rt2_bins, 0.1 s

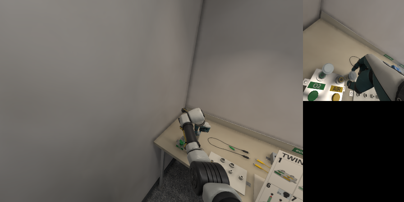R 686 -231 154, -1 1 -100, 67 -74 -1, 19, tips 14 23 125, 16 69 125, 7 45 70, -10 42 62, -21 40 57. Base. Camera 84 10 719, 86 12 -49, 14 -99 0

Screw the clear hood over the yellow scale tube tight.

0 128 128 128 128 128 128 216 124 130 128 133 125 128 128 128 128 128 128 128 128 128 128 128 128 128
